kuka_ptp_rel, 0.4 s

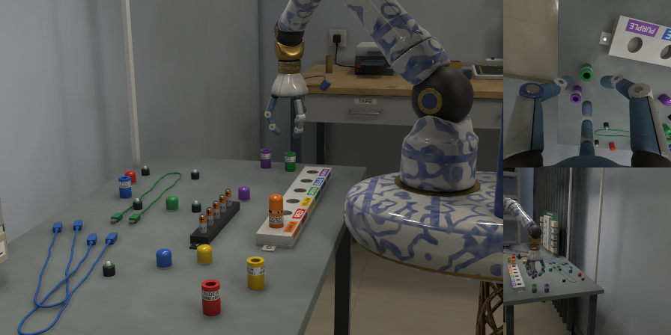R joints 24 40 -29 89 21 57 -130, 430 -354 110, -1 0 -100, 33 94 0, 47, tips 0 -32 147, 27 16 147, -27 15 147. Torso joints 508. Base. Camera 61 1266 489, 27 -92 -28, -96 -28 -2

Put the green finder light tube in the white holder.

PTP_REL {A1 0.97, A2 2.59, A3 1.36, A4 0.60, A5 1.02, A6 -2.93, A7 -0.22}
GRIP(47.1)
